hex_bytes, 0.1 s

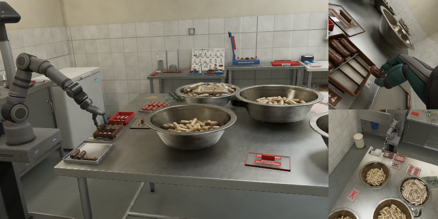R -345 494 1332, 1 100 -1, 97 -2 -24, 18, tips 13 24 104, 18 54 106, 4 54 105. Base. Camera 1433, -2 30 95, 100 6 0

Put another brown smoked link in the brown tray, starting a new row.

84E8208267817FB800F6B800800800800800800800800800800800800
